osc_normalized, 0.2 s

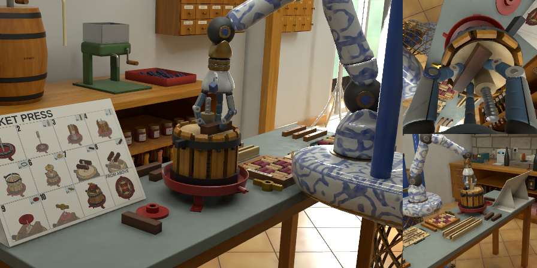R 359 293 218, 1 0 -100, 100 -5 1, 47, tips 0 -21 146, 31 19 146, -31 19 146. Base. Camera -482 1504 572, 57 -78 -25, -80 -60 4

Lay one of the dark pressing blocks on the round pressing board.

[0.000, 0.001, 0.004, 0.000, 0.000, 0.000, 0.29, 0.000, -0.014, 0.004, 0.011, 0.010, 0.001, -0.012, 0.011, 0.002, 0.000, 0.000, 0.000]
